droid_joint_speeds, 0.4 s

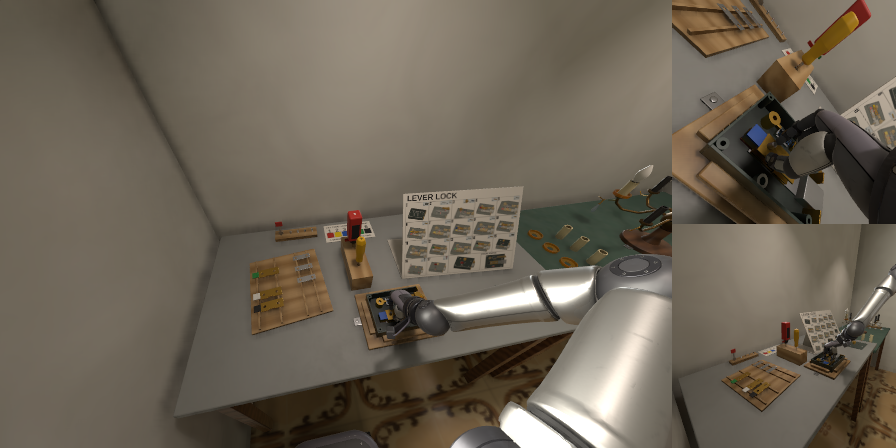R joints 130 59 3 129 8 37 -65, 405 -237 870, 2 3 -100, 100 0 2, 8, tips 13 25 103, 13 54 105, 5 38 53, -8 36 47. Torso joints 832. Base. Camera 132 -17 1510, 72 -13 -68, -17 -98 0

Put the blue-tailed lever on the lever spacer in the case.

[-0.10, 0.01, 0.05, -0.03, -0.05, 0.02, 0.02, 1.00, 0.000, 0.000, 0.000, 0.000, 0.000, 0.000, 0.000, 0.000, 0.000, 0.000, 0.000, 0.000, 0.000, 0.000, 0.000, 0.000]
